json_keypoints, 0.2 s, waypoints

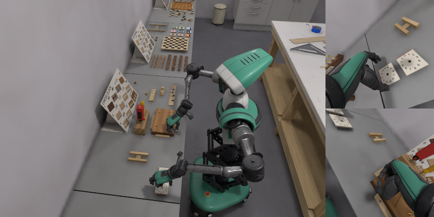R 406 58 911, -1 8 -100, 86 51 3, 0, tips 17 35 106, 19 54 108, 7 44 68, -10 41 61, -21 40 55. L 424 476 944, 0 0 -100, -100 0 0, 84, tips 15 3 125, 24 -96 125, 6 -96 125, -10 -40 66, -21 -39 60. Base. Camera 334 1166 2155, 9 -73 -68, -99 -13 1
{"right": {"points": [407.5, 48.8, 1030.2, 397.4, 52.9, 910.3, 414.6, 63.0, 910.9], "thumb": [16.9, 34.7, 106.2], "index": [18.8, 53.7, 107.9], "middle": [6.7, 43.7, 68.2], "ring": [-10.1, 41.2, 60.9], "little": [-21.1, 40.4, 55.2]}, "left": {"points": [423.8, 475.8, 1063.7, 372.1, 476.1, 943.7, 475.6, 476.1, 943.8], "thumb": [14.8, 2.6, 124.6], "index": [24.0, -96.0, 125.2], "middle": [6.1, -95.8, 125.4], "ring": [-9.7, -39.8, 65.9], "little": [-21.4, -39.2, 59.6]}, "base": [0.0, 0.0, 0.000]}

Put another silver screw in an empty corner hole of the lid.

{"right": {"points": [407.0, 48.9, 1029.8, 396.6, 52.3, 909.8, 414.5, 62.8, 910.4], "thumb": [16.9, 36.6, 105.1], "index": [18.9, 51.0, 106.5], "middle": [6.6, 43.7, 69.4], "ring": [-10.2, 40.8, 61.4], "little": [-20.6, 40.5, 55.1]}, "left": {"points": [423.7, 476.2, 1063.0, 372.1, 476.4, 943.0, 475.4, 476.4, 943.0], "thumb": [14.9, 2.5, 124.6], "index": [24.0, -96.2, 125.2], "middle": [6.1, -95.4, 125.3], "ring": [-9.8, -40.5, 65.4], "little": [-21.3, -39.2, 59.6]}, "base": [-0.2, -0.1, 0.001]}
